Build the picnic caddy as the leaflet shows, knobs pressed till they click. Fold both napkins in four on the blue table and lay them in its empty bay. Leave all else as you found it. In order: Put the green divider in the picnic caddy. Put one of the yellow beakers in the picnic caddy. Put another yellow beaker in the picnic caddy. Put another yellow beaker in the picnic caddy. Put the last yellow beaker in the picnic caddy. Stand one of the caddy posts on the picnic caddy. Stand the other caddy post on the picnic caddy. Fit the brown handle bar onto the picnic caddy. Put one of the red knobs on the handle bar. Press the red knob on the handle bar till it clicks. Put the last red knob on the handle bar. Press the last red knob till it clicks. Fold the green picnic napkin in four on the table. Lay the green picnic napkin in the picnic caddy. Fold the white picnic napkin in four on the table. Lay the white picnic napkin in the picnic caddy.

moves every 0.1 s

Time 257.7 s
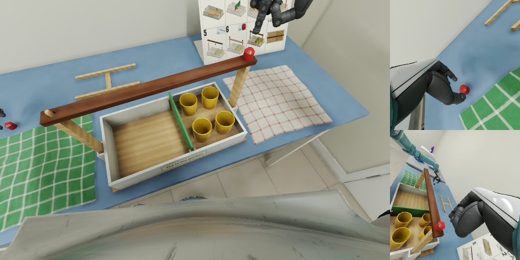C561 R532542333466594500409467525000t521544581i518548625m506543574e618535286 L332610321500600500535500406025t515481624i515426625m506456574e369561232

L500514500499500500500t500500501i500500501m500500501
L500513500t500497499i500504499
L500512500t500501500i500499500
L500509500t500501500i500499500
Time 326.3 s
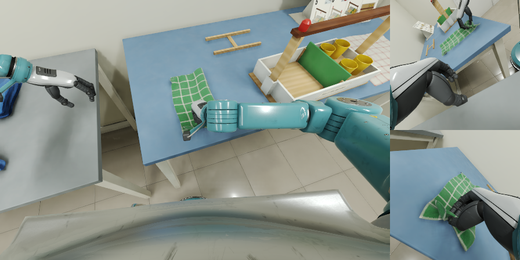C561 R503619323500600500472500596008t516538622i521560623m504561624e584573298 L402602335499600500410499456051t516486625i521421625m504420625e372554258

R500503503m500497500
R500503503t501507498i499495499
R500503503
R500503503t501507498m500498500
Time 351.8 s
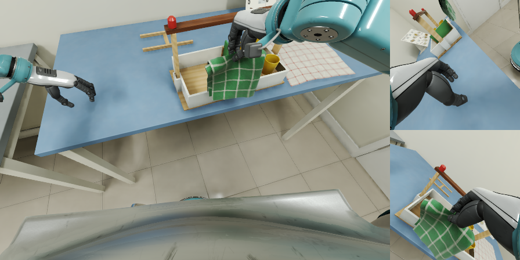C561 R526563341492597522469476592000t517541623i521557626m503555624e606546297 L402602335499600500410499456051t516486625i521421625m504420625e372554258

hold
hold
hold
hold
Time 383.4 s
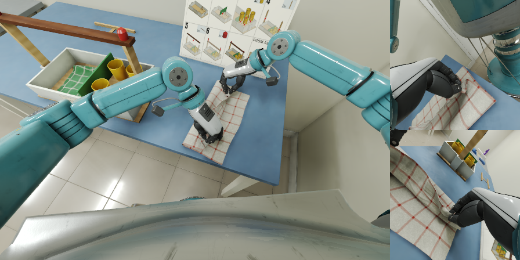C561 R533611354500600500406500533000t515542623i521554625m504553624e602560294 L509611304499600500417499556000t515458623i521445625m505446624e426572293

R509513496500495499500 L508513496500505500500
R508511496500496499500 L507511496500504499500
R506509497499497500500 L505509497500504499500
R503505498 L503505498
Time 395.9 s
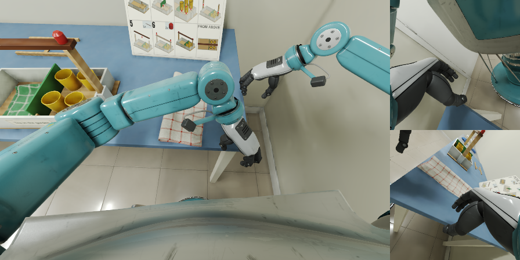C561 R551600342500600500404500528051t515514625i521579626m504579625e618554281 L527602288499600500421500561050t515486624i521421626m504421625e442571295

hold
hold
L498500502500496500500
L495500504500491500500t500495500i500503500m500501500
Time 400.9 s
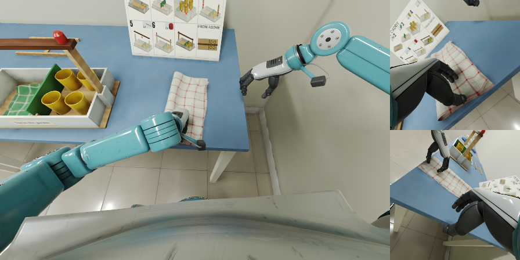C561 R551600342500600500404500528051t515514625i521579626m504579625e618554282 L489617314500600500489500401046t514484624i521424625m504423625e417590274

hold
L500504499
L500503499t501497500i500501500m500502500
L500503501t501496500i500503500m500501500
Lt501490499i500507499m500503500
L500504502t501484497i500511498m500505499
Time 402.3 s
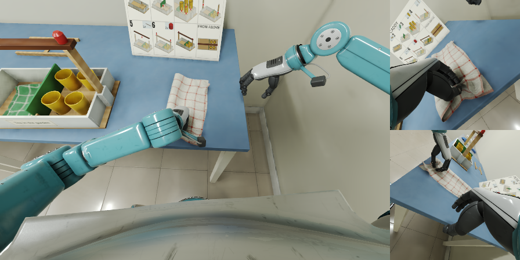C561 R551600342500600500404500528051t515514625i521579626m504579625e618554282 L489618317500600500489501401006t516460621i521442622m504437623e417590274

L500504502t500497500
L500504502t500497500i500503500m500502501
L500504502t500495499i500503499m500502500
L500504502i500503500
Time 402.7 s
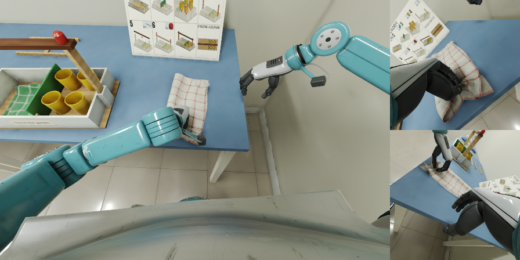C561 R551600342500600500404500528051t515514625i521579626m504579625e618554282 L489618318500600500489500401003t516460621i521444623m504441623e418590275

L500503502t501494499i500503500m500501501
L500503502i500503500
L500504503t501493498i500504499m500502500
L500504502t501492498i500505499m500502500
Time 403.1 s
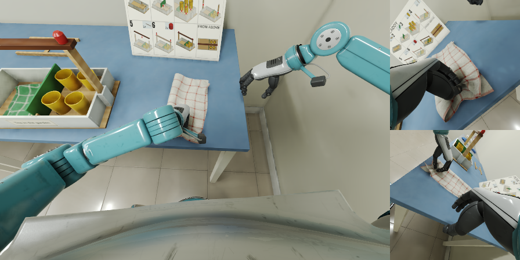C561 R551600342500600500404500528051t515514625i521579626m504579625e618554282 L489618319500600500489500401002t516460622i521445623m504442623e418590275

hold
Lm500502500
Lt501491497i499506498
L499503500m500502499
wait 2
L500498502
L500495505500499501500
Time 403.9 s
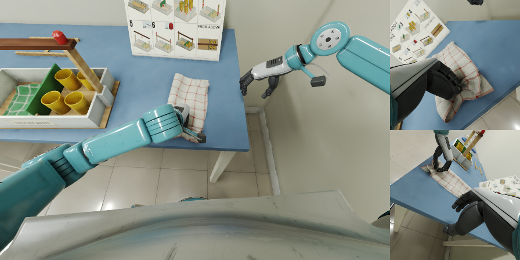C561 R551600342500600500404500528051t515514625i521579626m504579625e618554282 L489617319500600500489500401002t516460622i521445624m504443624e418589275

L501491507t501491497m500502500
L501488507
L501486509501500500500
L501484511t501490497i500507498m500503499
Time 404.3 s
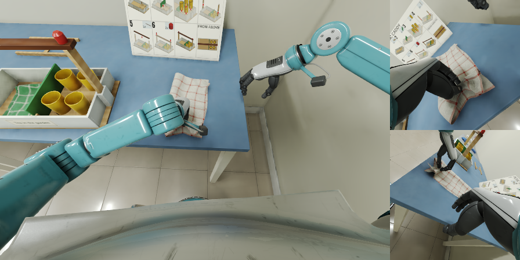C561 R551600342500600500404500528051t515514625i521579626m504579625e618554282 L489612322500600501490501401001t516460622i521445624m504443624e420588278

L502484512501500500500
L502483513
L502484513501500500500t501489496i499509497m500503499
L502484514502500500500
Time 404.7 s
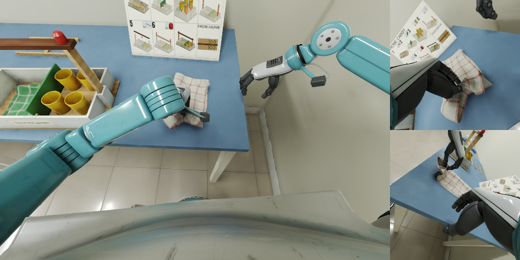C561 R551600342500600500404500528051t515514625i521579626m504579625e618554282 L490605328500600502490502401001t516460623i521445625m504444624e422584282

L502485516
L502487515502500500500m500503499
L501492509
L500497503
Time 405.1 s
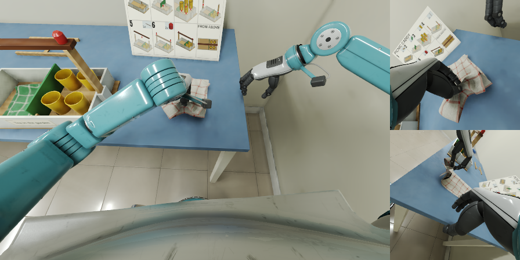C561 R551600342500600500404500528051t515514625i521579626m504579625e618554282 L491600333500600504490504401001t516460623i521445625m504444624e424581285

hold
hold
hold
L500500501
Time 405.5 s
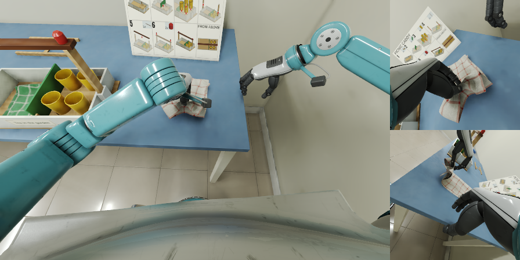C561 R551600342500600500404500528051t515514625i521579626m504579625e618554282 L491600333500600505489505401001t516460623i521445625m504444624e424581286

L501496508
L502493515501500500500
L502493518502500500500e502490508
L502494518
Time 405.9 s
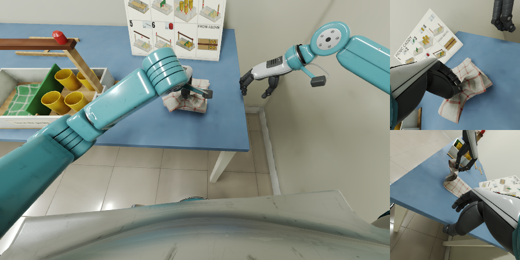C561 R551600342500600500404500528051t515514625i521579626m504579625e618554282 L492597340500600506489506401001t516460623i521445625m504444624e425579288

L502497518502500500500
L502500518
L502503518502500499500
L502505517
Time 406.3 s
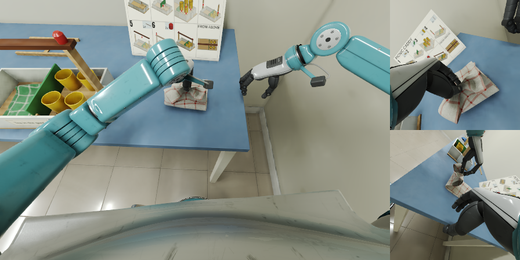C561 R551600342500600500404500528051t515514625i521579626m504579625e618554282 L493598348500600508489508401001t516460623i521445625m504444624e427577290

L502507517502500500500
L502509517502500500500
L502511516502500500500
L502512514
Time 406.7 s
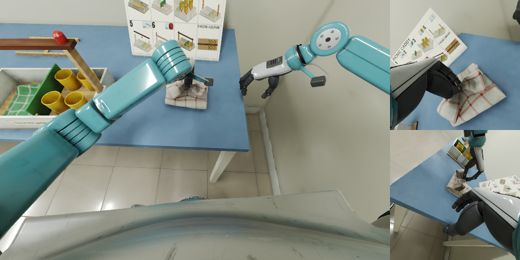C561 R551600342500600500404500528051t515514625i521579626m504579625e618554282 L494602355500599510490510401001t516460623i521445625m504444624e429576290

L502513513502500499500
L502514513
L501514512501500500500
L501513511
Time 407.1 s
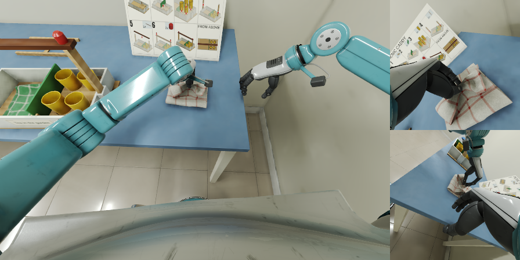C561 R551600342500600500404500528051t515514625i521579626m504579625e618554282 L494608360500599512490512401001t516460623i521445625m504444624e431577290

L501513509501500500500
L501512508
L501510507501500500500
L501508505
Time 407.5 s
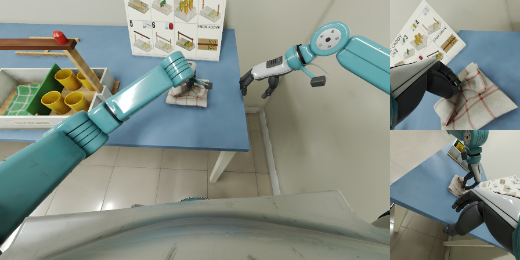C561 R551600342500600500404500528051t515514625i521579626m504579625e618554282 L495612364500599513489513401001t516460623i521445625m504444624e433578290

L500504503501500500500
L500501501
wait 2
L500499500
L500499501t500497499i500502499m500497500
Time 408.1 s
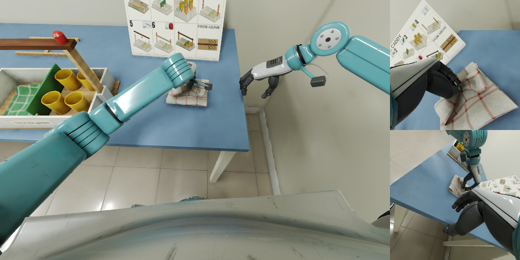C561 R551600342500600500404500528051t515514625i521579626m504579625e618554282 L495613364500599514489514401001t516460623i521445625m504444624e433578290

L500498502t499511501i500489501m500487501
L501498501t499521502i500480501m500481501
L501498501t499523502i500480501m500483501
L500498501t500515501
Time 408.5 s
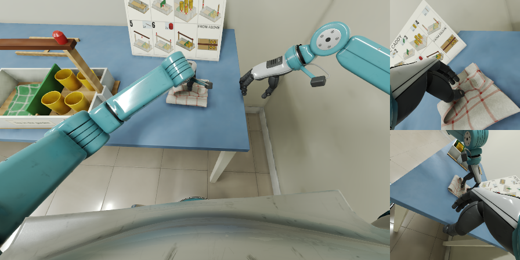C561 R551600342500600500404500528051t515514625i521579626m504579625e618554282 L495612365500599514489514402034t515476625i521428626m504427625e434578290

L500498502
hold
L500499501
L500498501
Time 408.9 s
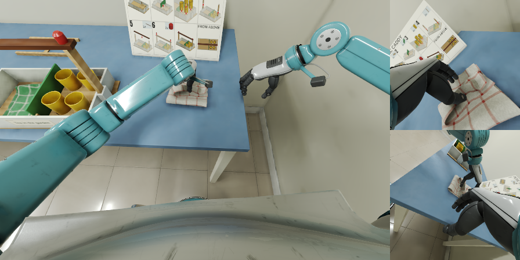C561 R551600342500600500404500528051t515514625i521579626m504579625e618554282 L495612365500599514489514402044t515483625i521423626m504424626e434577290

L500498502
hold
L500499501
L500498501
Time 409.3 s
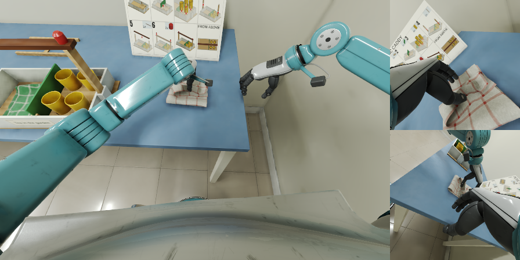C561 R551600342500600500404500528051t515514625i521579626m504579625e618554282 L495611366500599514489514401044t515483625i521423626m504424626e434577291

hold
hold
hold
L498494498504501499500t500504500i500496500m500496500
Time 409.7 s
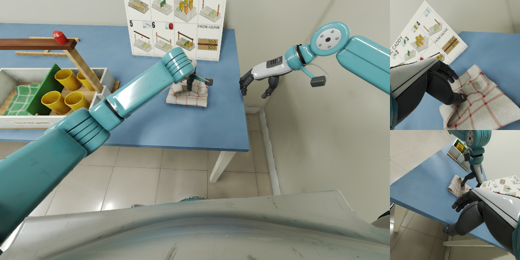C561 R551600342500600500404500528051t515514625i521579626m504579625e618554282 L495610366501599514489514402045t515483625i521423626m504424626e434577291

L495488495508501498500e483503496
L490485491511501498500
L485486487513500498500
L483492483513500498500
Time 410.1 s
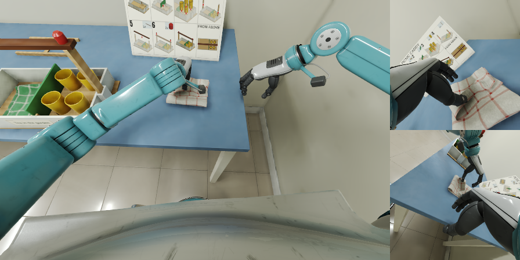C561 R551600342500600500404500528051t515514625i521579626m504579625e618554282 L490604362504595531489532406052t515486625i521420626m504420626e425579287

L483498483513500498500
L486505486513500498500
L490510490512500499500
L495512495509500499500
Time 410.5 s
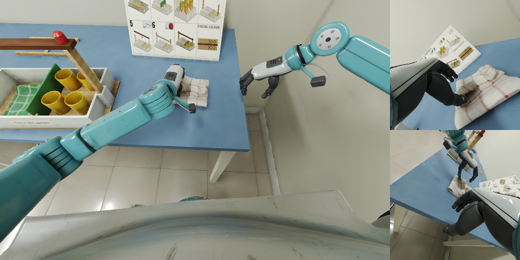C561 R551600342500600500404500528051t515514625i521579626m504579625e618554282 L485606357506587548490549413052t515487625i521420626m504420626e416586278

L498512500507500499500
L500510505
L500507508
L501504509
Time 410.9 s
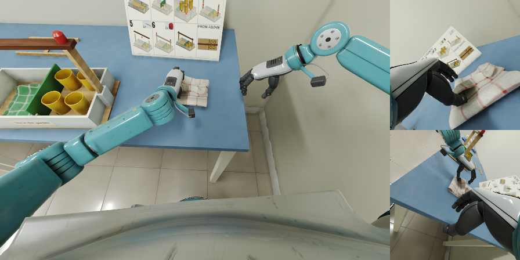C561 R551600342500600500404500528051t515514625i521579626m504579625e618554282 L485610360506585552490553416052t515487625i521420626m504420626e416588275

L501503510
L502502511e504496507
L501501510
L500500506
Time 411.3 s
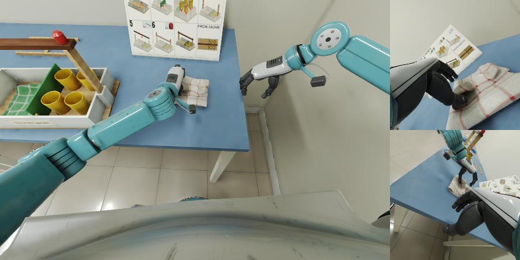C561 R551600342500600500404500528051t515514625i521579626m504579625e618554281 L485611364506585552490552415052t515487625i521420626m504420626e418587278

hold
hold
hold
L501500504501500500500
L502500507
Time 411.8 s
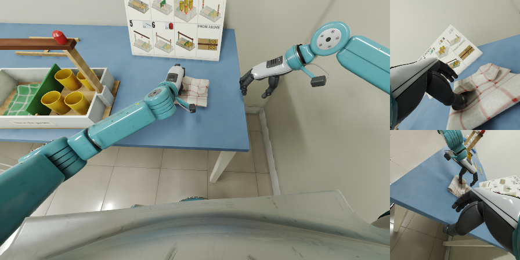C561 R551600342500600500404500528051t515514625i521579626m504579625e618554282 L485611365506585553490553416052t515487625i521420626m504420626e418587278

L502499509500500501500
L501497509498499501500
L500495508496499500500
L500494508494500500500
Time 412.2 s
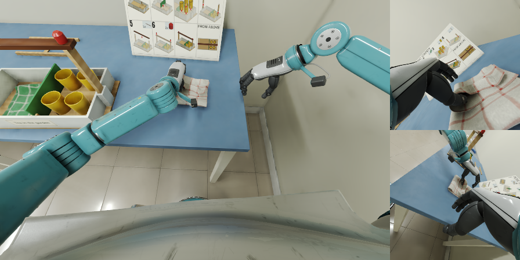C561 R551600342500600500404500528051t515514625i521579626m504579625e618554282 L486609368505586550491551414052t515487625i521420626m504420626e420585281

L501494509492500501500
L501495510491500501500
L501497512490500501500
L502498513489500501500
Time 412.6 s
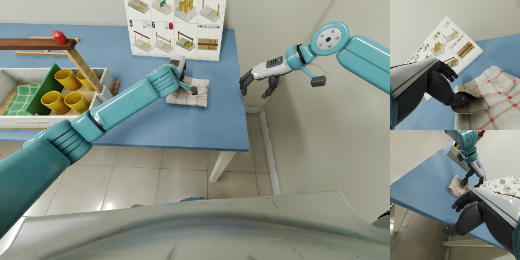C561 R551600342500600500404500528051t515514625i521579626m504579625e618554282 L486608372504592539490539408052t515487625i521420626m504420626e423580287

L502499514488500502500
L502502514488500502500
L501504514490500501500
L501504513492500501500
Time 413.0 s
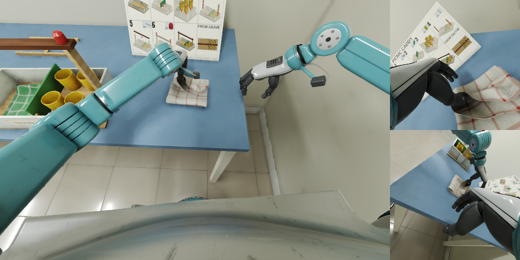C561 R551600342500600500404500528051t515514625i521579626m504579625e618554282 L487609378502597522489522403052t515487625i521420626m504420626e430573293

L501502508495500500500e508489508
hold
hold
hold
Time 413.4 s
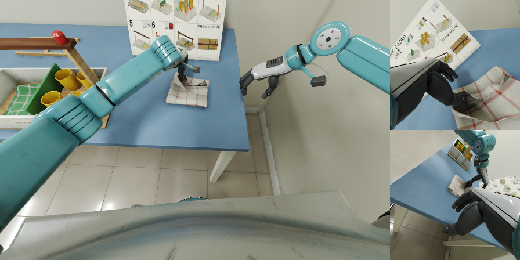C561 R551600342500600500404500528051t515514625i521579626m504579625e618554282 L487609380502598518489518402052t515487625i521420626m504420626e432570295

hold
hold
L499502504499500500500
L499505509498500501500
